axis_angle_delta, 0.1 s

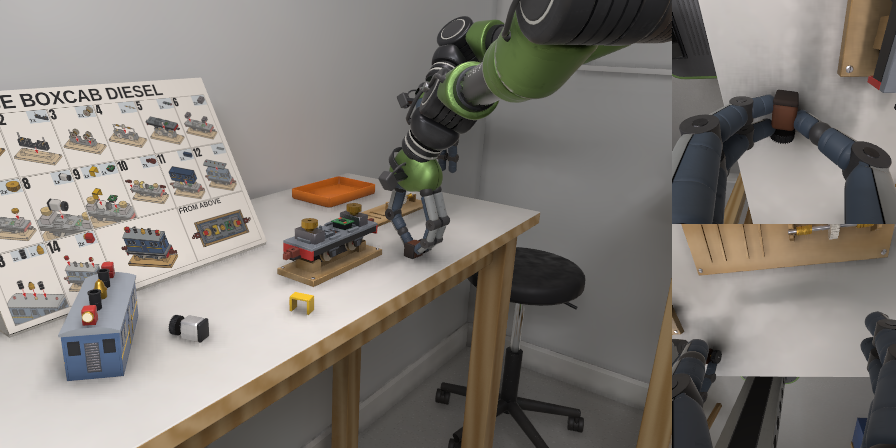R 546 -271 110, 0 11 -99, -2 -99 -11, 126, tips 0 -75 145, 12 74 146, -12 74 146. L 473 -111 24, -8 0 -100, 99 -14 -8, 13, tips 0 15 144, 12 -15 146, -12 -14 146. Base. Camera 26 689 351, 58 -76 -31, -79 -61 2

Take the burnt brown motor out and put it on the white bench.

right position: 0.0 0.0 0.0; gripper: 12.6; thumb: 0.0 0.1 0.0; index: 0.0 0.0 0.0; middle: 0.0 0.0 0.0
left position: 0.0 0.1 -0.1; gripper: 0.0; thumb: 0.0 -0.4 -0.1; index: 0.0 0.4 -0.1; middle: 0.0 0.4 -0.1
base: 0.0 0.0 0.0
